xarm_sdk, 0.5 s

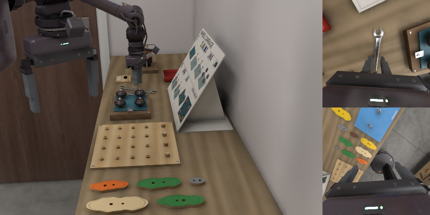R 373 -260 312, 0 0 -100, -74 -68 0, 110. L 408 622 34, 0 0 -100, -34 -94 0, 24. Base. Camera 589 -913 571, -5 92 -39, 100 4 -2
right.set_servo_cartesian([373.1, -260.3, 312.5, 179.8, -0.1, -47.4])
right.set_gripper_position(850)
left.set_servo_cartesian([408.1, 622.0, 34.5, -180.0, 0.1, -19.6])
left.set_gripper_position(188)
base.move(0.0, 0.0, 0.0)

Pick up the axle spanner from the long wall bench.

right.set_servo_cartesian([373.2, -260.2, 312.5, 179.8, -0.1, -47.4])
left.set_servo_cartesian([408.3, 622.3, 15.1, -179.9, 0.1, -19.7])
base.move(-0.2, 0.1, 0.0)
